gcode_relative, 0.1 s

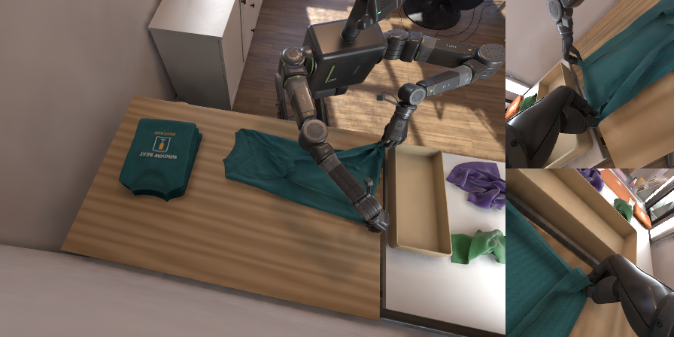R 679 -51 27, -5 -10 -99, 38 92 -11, 0, tips 14 41 125, 21 54 126, 1 50 127, -12 46 122, -28 49 109. L 391 109 92, 0 0 -100, -89 46 0, 0, tips 15 -44 124, 23 -53 127, 2 -47 125, -13 -47 121, -27 -49 109. Base. Camera 805 -544 1070, -39 8 -92, 22 97 -1

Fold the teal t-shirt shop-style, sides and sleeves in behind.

T1 G91 G1 X0.0 Y0.0 Z0.0 A0.0 B0.0 C0.0 S0.3
T2 G91 G1 X5.1 Y-1.6 Z3.3 A0.0 B0.1 C1.0 S0.0
